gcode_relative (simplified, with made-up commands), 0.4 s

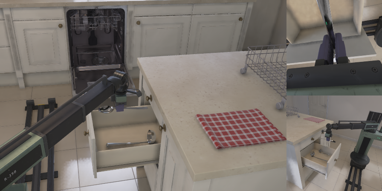R 627 -561 334, 0 1 -100, -100 3 0, 9. Base. Camera -661 -299 1274, 80 -24 -55, -26 -96 5

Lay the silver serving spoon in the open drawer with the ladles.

G91 G1 X0.0 Y0.0 Z-39.1 A0.0 B0.0 C0.0 S0.0
